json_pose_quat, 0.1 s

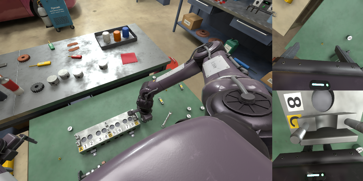R 349 -275 26, 0 0 -100, 98 -18 0, 26. L 479 305 182, 0 0 -100, 50 -87 0, 110. Base. Head -36 54. Camera 114 -44 790, 47 -35 -81, -59 -81 0
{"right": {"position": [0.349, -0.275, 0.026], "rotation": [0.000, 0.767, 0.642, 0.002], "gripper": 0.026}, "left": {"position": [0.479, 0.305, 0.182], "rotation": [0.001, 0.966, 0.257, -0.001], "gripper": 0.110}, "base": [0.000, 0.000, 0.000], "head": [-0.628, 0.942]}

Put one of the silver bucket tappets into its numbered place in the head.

{"right": {"position": [0.349, -0.275, 0.029], "gripper": 0.000}, "left": {"position": [0.480, 0.305, 0.182]}}
